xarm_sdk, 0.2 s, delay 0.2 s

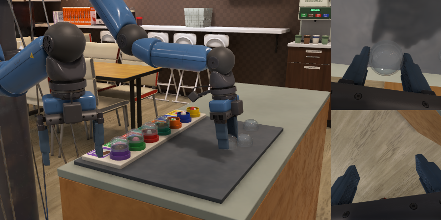R 516 -251 939, -1 0 -100, 56 83 0, 94. L 666 171 865, 14 0 -99, -1 100 0, 52. Base. Camera 1062 -728 1226, -54 80 -27, 83 56 -1
right.set_servo_cartesian([515.8, -251.2, 939.2, -179.9, -0.3, 146.0])
right.set_gripper_position(850)
left.set_servo_cartesian([666.5, 170.6, 864.7, 179.9, 8.3, -179.7])
left.set_gripper_position(468)
base.move(0.0, 0.0, 0.0)

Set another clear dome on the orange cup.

right.set_servo_cartesian([515.1, -251.1, 939.7, -179.9, -0.2, 146.0])
left.set_servo_cartesian([588.4, 208.9, 901.8, 179.9, 8.3, -179.7])
left.set_gripper_position(450)
base.move(0.0, 0.1, 0.0)
